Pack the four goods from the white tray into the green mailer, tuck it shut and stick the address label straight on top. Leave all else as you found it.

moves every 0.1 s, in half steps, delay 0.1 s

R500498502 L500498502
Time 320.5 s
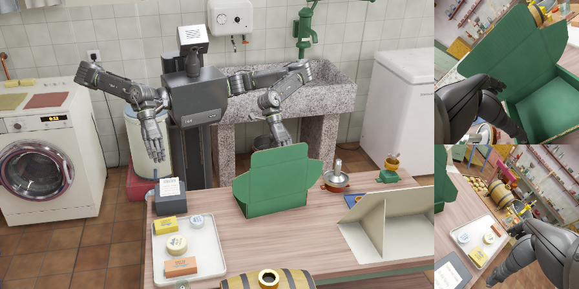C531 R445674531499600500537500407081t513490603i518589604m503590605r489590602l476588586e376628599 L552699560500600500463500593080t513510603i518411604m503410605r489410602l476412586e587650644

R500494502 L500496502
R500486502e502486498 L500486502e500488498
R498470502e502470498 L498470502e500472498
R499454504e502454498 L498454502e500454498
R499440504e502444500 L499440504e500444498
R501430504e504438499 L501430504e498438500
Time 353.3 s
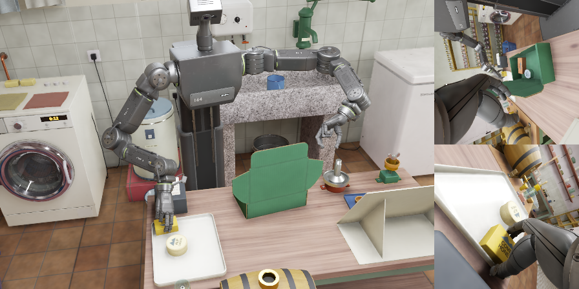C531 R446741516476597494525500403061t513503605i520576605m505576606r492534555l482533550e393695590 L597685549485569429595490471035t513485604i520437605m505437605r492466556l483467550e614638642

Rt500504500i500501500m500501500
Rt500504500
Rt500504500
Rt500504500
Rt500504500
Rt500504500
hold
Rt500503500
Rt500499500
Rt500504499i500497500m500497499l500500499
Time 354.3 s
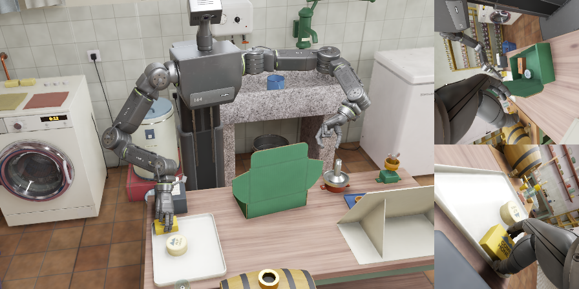C531 R446741516476597494525500403052t513511604i520576605m505576605r492534555l482533550e393695590 L597685549485569429595490471035t513485604i520437605m505437605r492466556l483467550e614638642

Rt500509499i499495500m500495499r500500498l500500498
Rt501513498i499493500m500493499
R498494500r500500497l500500498
R498474500t501513498i500492500m500493499l500500498e494490489
R502448502r500500498e489482484
R522428510496490499500t500513498r500500498l501500498
R546422518491478496500r500500498
R568432528487466494500
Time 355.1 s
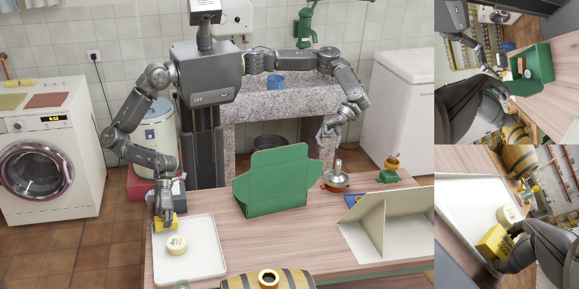C531 R446735516477597493526499403049t513513604i520575605m505575605r492534551l482533546e391693589 L597685549485569429595490471035t513485604i520437605m505437605r492466556l483467550e614638642

R586448532484458493500r500500498l500500498
R595460537482454491500
R599466540482452489500
R600470544481452487500
R602472545483450487500m500493500r499501499l500501499
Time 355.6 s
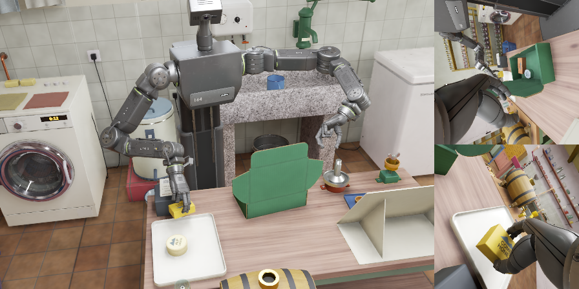C531 R463725521484596478550488414049t513513604i520575605m505575605r492533549l482533544e392693587 L597685549485569429595490471035t513485604i520437605m505437605r492466556l483467550e614638642

R607474549485450487500
R614474551487450484500
R620476554489450486500
R629478557491452487500
R635482557494454491500r500501499l500501500
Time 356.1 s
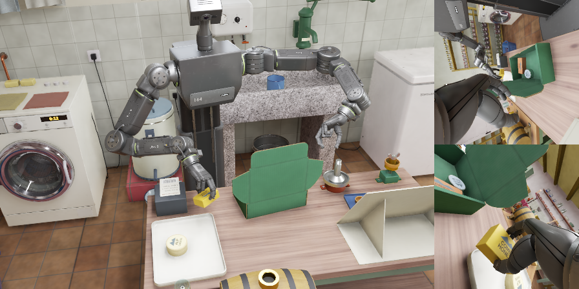C531 R485720530502594466574476437049t513513604i520575605m505574605r491534548l482534543e397697586 L597685549485569429595490471035t513485604i520437605m505437605r492466556l483467550e614638642

R639486557497460494500
R643490556500464500500
R645492554503470504500
R648496549506474509500e638514457
R649498545507478513500
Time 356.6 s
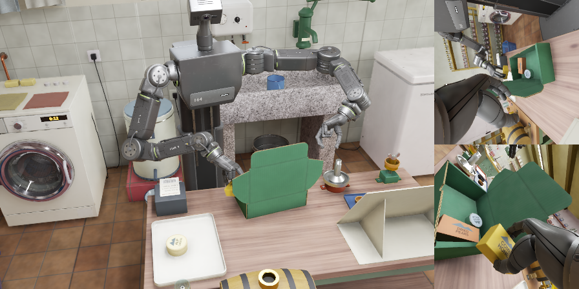C531 R513718540513593466587473459049t513513604i520574605m505574605r492535547l482535543e416703580 L597685549485569429595490471035t513485604i520437605m505437605r492466556l483467550e614638642

R650498540508482519500e658484451
R652500538508486523500e661458438
R651500534509490527500e663430428
R644502529509494527500e660408430
R620500522509496525500e641408448
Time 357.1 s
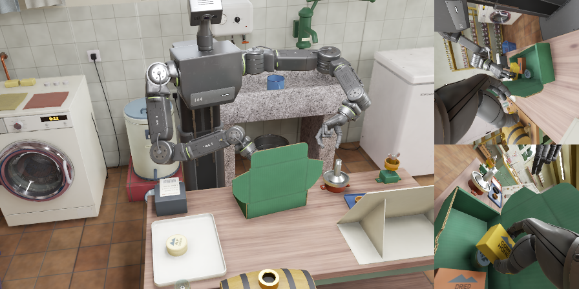C531 R545719548503596473594488469049t513513604i520575605m505574605r492535547l482535543e452695567 L597685549485569429595490471035t513485604i520437605m505437605r492466556l483467550e614638643

R592500515506498519500e612418466
R557498509e572444482
R527498505501500506500e539470492
Rt502514498r500501500
hold
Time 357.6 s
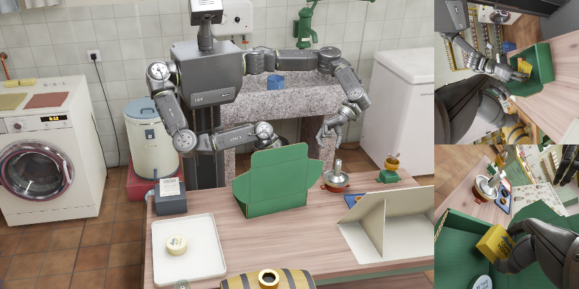C531 R560720550493597476595500470049t513513604i520575605m505574605r492535547l482535543e466685563 L598685549485569429595490471035t513485604i520437605m505437605r492466556l483467550e614638643

hold
hold
R494516501500496500500e495494493
R490536500500494500500e489492488
R489562498e489502496
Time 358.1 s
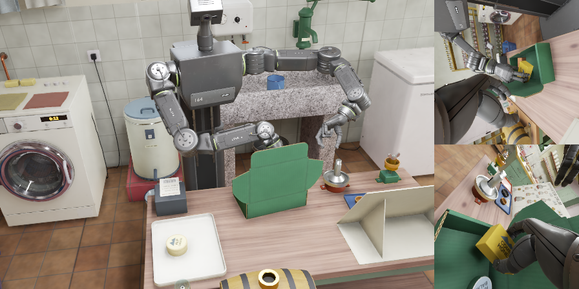C531 R560720550493597477595500470049t514513604i520575605m505574605r492536547l482535543e466685562 L597685549485569429595490471035t513485604i520437605m505437605r492466556l483467550e614638643

R492578500e494514509
R494586501e498522519
R496582503e503516516
R496568503t500514498e506508509
R498550502e507500503
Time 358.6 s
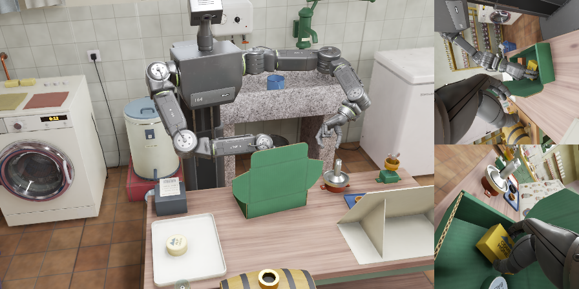C531 R559735550493597477596501472049t514513604i520575605m505574605r492536547l482535543e465687563 L597685549485569429595490471035t513485604i520437605m505437605r492466556l483467550e614638643

R498528502e506498501
hold
hold
hold
R496498501
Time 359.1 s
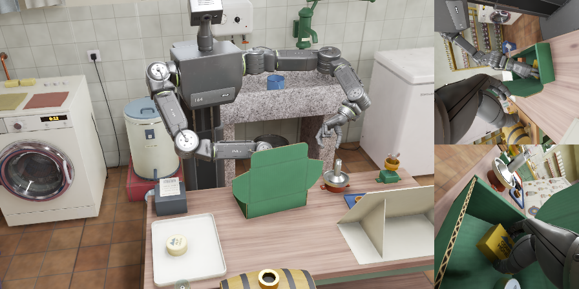C531 R559741550493597476596500472049t513513604i520575605m505574605r492536547l482535543e465687564 L597685549485569429595490471035t513485604i520437605m505437605r492466556l483467550e614638643

hold
Rt500510498i500495500m500495499
Rt500503500i500498500m500498500
R498496502t500499500i500501500m500501500
Rt500499500i500501500
R498490502t500499500i500502500m500502500
R498472500t500498500i500503500m500503500
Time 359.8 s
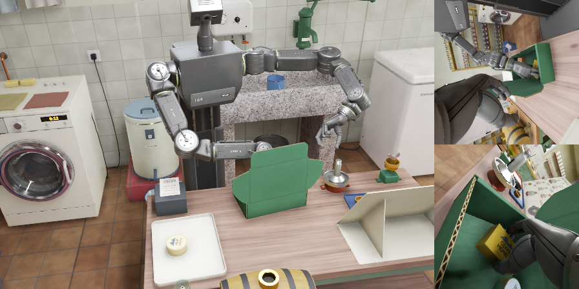C531 R559741550493597476596500472053t513510604i521576605m506576606r492536547l482535543e465687564 L597685549485569429595490471035t513485604i520437605m505437605r492466556l483467550e614638643

R496448501t500497500i500503500m500503500
R489418498500498498500t500497500i500501500m500501500r500500501l500500501
R477398494500496498500t500495500i500498500m500498500r500500503l500498502
R440412485499494496500i499497500m500497500r500499503l500499502e436472453
R402440476499490494500t499497500r500498505l500499504e395480453
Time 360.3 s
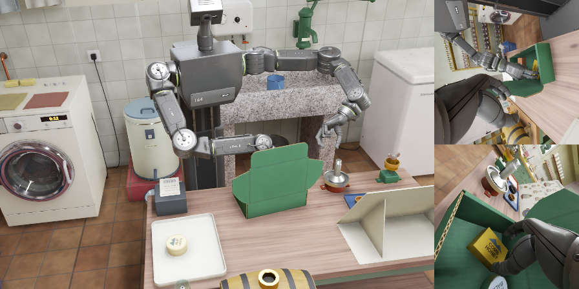C531 R558729550494597476596499473059t513506604i520577605m506577606r492536549l482534545e461683558 L597685549485569429595490471035t513485604i520437605m505437605r492466556l483467550e614638643

R371468466498486492500r500499504e359488458
R356484463498484490500e343488469
R350494460498484490500r500500502l500500501
R350498460498484492500l500500501
R350498460499486494500
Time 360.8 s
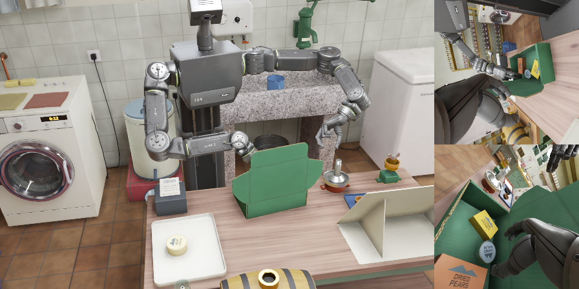C531 R536723544501597475598494481059t513504605i520576605m506576606r492534554l481534548e438681553 L597685549485569429595490471035t513485604i520437605m505437605r492466556l483467550e614638643

R351498457499486494500r500500501l501500501
R352498453501486496500l501499501
R352500449502486498500
R355500445500488500500
R358500440500488500500e396422522
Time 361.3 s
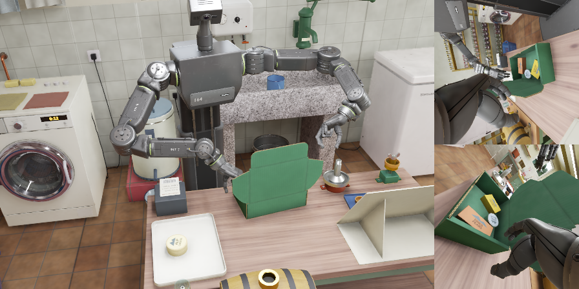C531 R508723535507597475599490491059t513504605i520576605m506575606r492534555l482533550e408673555 L597685549485569429595490471035t513485604i520437605m505437605r492466556l483467550e614638643

R364504430500488502500e416426520
R371506421501490506500
R381510411500490508500
R389516401500490508500
R398520393500490508500
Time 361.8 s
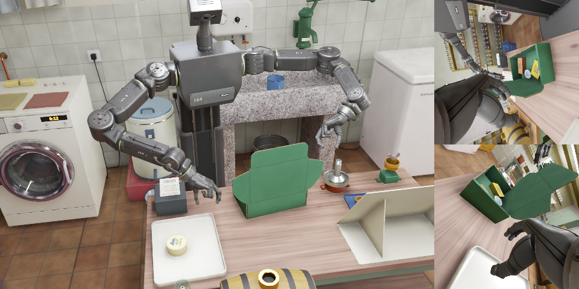C531 R482724521507597476600493500059t513504605i520576605m506575606r492534555l482533550e392660559 L597685549485569429595490471035t513485604i520437605m505437605r492466556l483467550e614638643

R409524387500490508500
R417528386499490506500
R426530390499488506500
R439526406499490504500
R455522427498492502500
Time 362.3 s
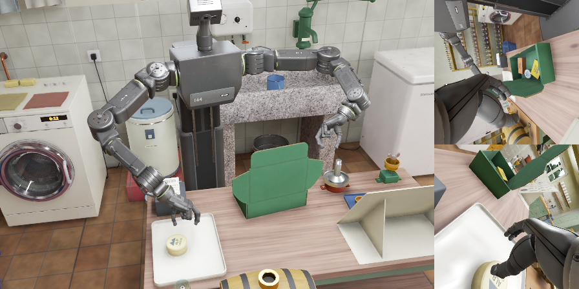C531 R463729499503597476600498506059t513504605i520576605m506575606r492534555l482533550e394661558 L597685549485569429595490471035t513485604i520437605m505437605r492466556l483467550e614638643

R473514456
R486508480
hold
hold
hold
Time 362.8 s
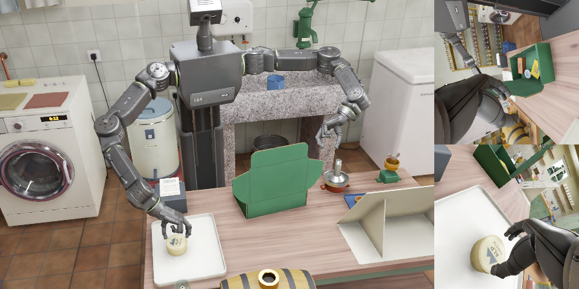C531 R457732489503597476600499510059t513504605i520576605m506575606r492534555l482533550e399664555 L597685549485569429595490471035t513485604i520437605m505437605r492466556l483467550e614638643

hold
R498506502t500494500i500505500m500505500
R498516502t500489500i500511500m500511500
R498530502t500487499i500512499m500513500
R498542502
R498548502
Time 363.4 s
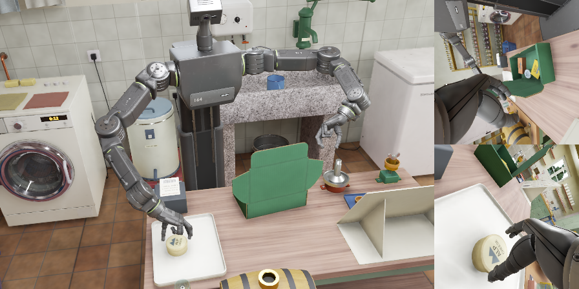C531 R457735489503597476600500510080t512493604i520587605m506586606r492534555l482533550e400666555 L597685549485569429595490471035t513485604i520437605m505437605r492466556l483467550e614638643

R498546502e524520495
R498530502
R498516502
hold
hold
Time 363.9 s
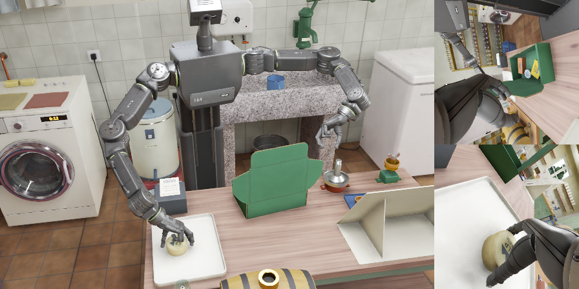C531 R457742489503597476600500510081t512490603i520589605m506589606r492534555l482533550e403669555 L597685549485569429595490471035t513485604i520437605m505437605r492466556l483467550e614638643

hold
Rt500507502i500497501m500497500
Rt500509502i500495501m500495500
Rt500508501i500495501
Rt500499500i500501500m500496500
Rt500499500i500503499m500496500
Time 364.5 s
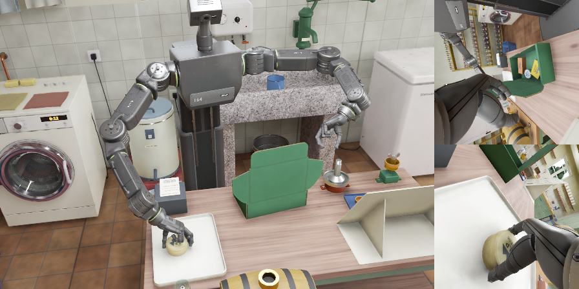C531 R457742489503597476600500510077t512495605i520584606m506585606r492534555l482533550e403669555 L597685549485569429595490471035t513485604i520437605m505437605r492466556l483467550e614638643

Rm500496500
Rm500496499
Rm500496499
Rm500495500
Rt500502500m500499500
Rt500508501i500499500m500498500
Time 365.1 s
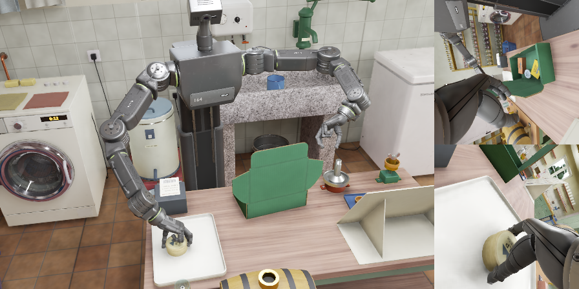C531 R457742489503597476600500510076t512493604i519585606m505578605r492534555l482533550e403669555 L597685549485569429595490471035t513485604i520437605m505437605r492466556l483467550e614638643

Rt500513502i500497501m500495500r500500497l500500498
R500494502t500514502i500496501m500493500l501500498
R500476502m500493500l501500498
R503452506t500512501i500495501m500491499r500500498l501500498
R514432522500496500500m500490499r500500498
R533422543500492500500r500500498l500500498
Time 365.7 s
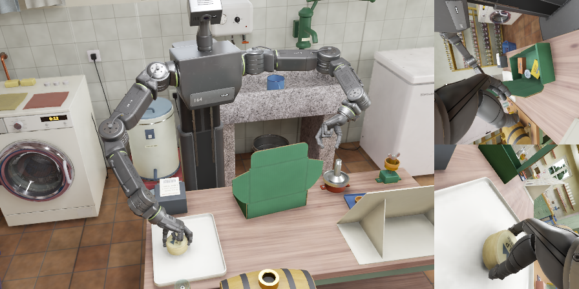C531 R457740489503597476600500510069t513498605i519582606m506578605r492534552l483533547e402668555 L597685549485569429595490471035t513485604i520437605m505437605r492466556l483467550e614638643

R554432569500488498500
R572446588501484496500i500498500r500500498l500500498
R583460602501482494500e484482503
R590466605502480491500e494486499
R594470606502478491500r500501498l500501499
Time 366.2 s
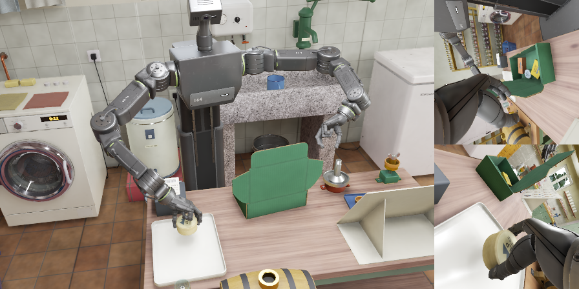C531 R470727504506597476598498519068t513499605i520581606m506578605r492534549l482533544e395661557 L597685549485569429595490471035t513485604i520437605m505437605r492466556l483467550e614638643

R597470603504476489500
R601472601504476489500
R604476598504474491500
R606478594503474493500e552512474
R609482591503472495500t498511501r499501499l500501500e563512469
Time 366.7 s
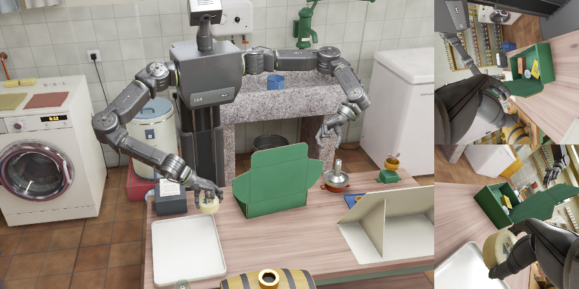C531 R488723521515597479594492532068t513499605i520581606m506578605r492535548l482534543e398661555 L597685549485569429595490471035t513485604i520437605m505437605r492466556l483467550e614638643

R613484588501472496500e577510465
R616488586502472498500e589512465
R618492583500472500500e601512466
R618494581498470502500
R619496579495470505500
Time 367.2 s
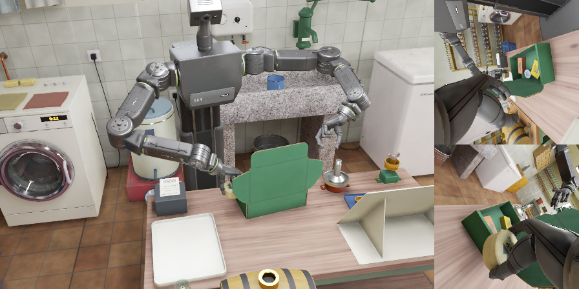C531 R510720538520597484587490549068t512499605i520581606m506578605r491535547l482535543e413663548 L597685549485569429595490471035t513485604i520437605m505437605r492466556l483467550e614638643

R619498579493470507500
R617498577493472507500
R612500572493472507500e634500497
R593500561493476505500
R572500547493482505500
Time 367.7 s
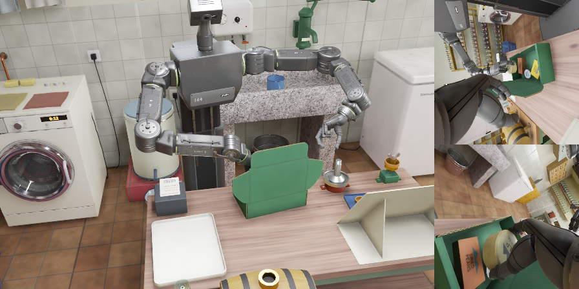C531 R534720552518597484576496565068t512499605i520581606m506578605r491535547l482535543e437665545 L597685549485569429595490471035t513485604i520437605m505437605r492466556l483467550e614638643

R545498530
hold
R505498507
Rt500511502m499490500r500501500
hold
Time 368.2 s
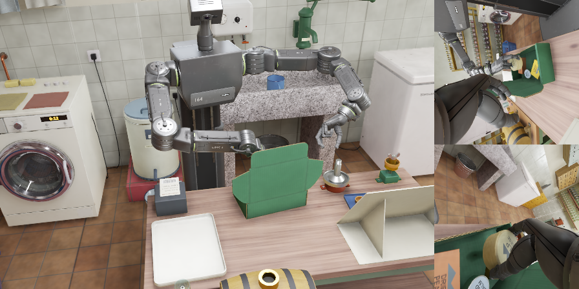C531 R544721558517597483570500571068t512499605i520581606m506578605r491535547l482535543e449665545 L597685549485569429595490471035t513485604i520437605m505437605r492466556l483467550e614638643

hold
R498518502
R496538503
R496564503
R496580501
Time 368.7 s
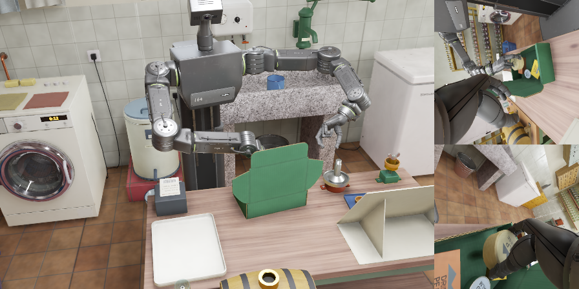C531 R544724558517597483570500571069t512499605i520581606m505579605r491536547l482535543e450667547 L597685549485569429595490471035t513485604i520437605m505437605r492466556l483467550e614638643

R496586503
R496582503
R496566503
R496550501
R496530501
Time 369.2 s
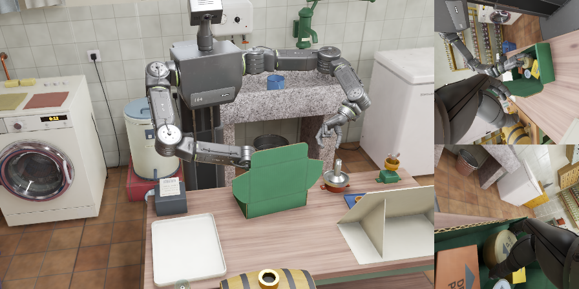C531 R544740558517597483570500571069t513499605i520581606m505579605r491536547l482535543e451676551 L597685549485569429595490471035t513485604i520437605m505437605r492466556l483467550e614638643

hold
hold
hold
hold
Rt499505501i500499501m500494500
R498496502t501500500i500499500m500499500
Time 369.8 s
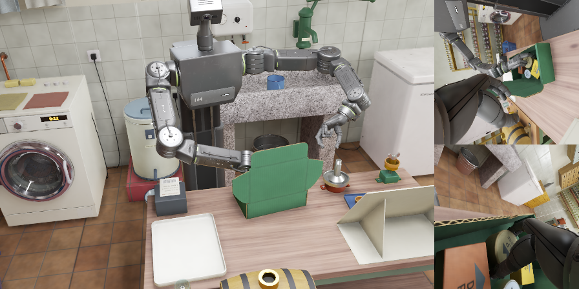C531 R544743558517597483570500571069t512499605i520582606m505579605r491536547l482535543e451677552 L597685549485569429595490471035t513485604i520437605m505437605r492466556l483467550e614638643

Rt500499500i500501500m500501500
R498492500m500502500e503492495
R498472500t500501500i500501500m500503500e500482490
R498446500i500501500e497470482
R494414501500498500500e489454474
